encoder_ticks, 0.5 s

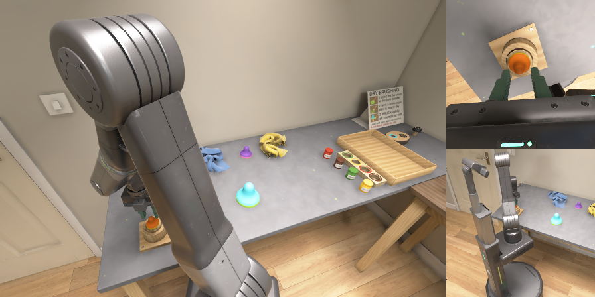R joints -61 28 110 0 42 54, 292 289 121, 0 0 -100, 12 -99 0, 33. Torso joints 461. Base. Camera -84 10 715, 78 7 -62, 9 -100 0
1353,2367,3294,2051,2530,2665,33,461,0,0,2048

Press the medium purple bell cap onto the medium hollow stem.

1522,2368,3245,2050,2576,2489,38,461,0,0,2048
